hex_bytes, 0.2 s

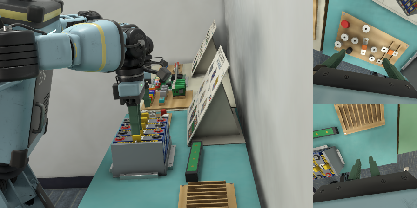R -81 364 1142, 1 100 -2, -9 -2 -100, 24. L -81 472 1820, 0 100 0, 10 0 -99, 110. Base. Camera 572, -2 26 97, 100 9 0

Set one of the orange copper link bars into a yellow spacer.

8017FC7FA800800800C798197E096180A7F97D4000800800800
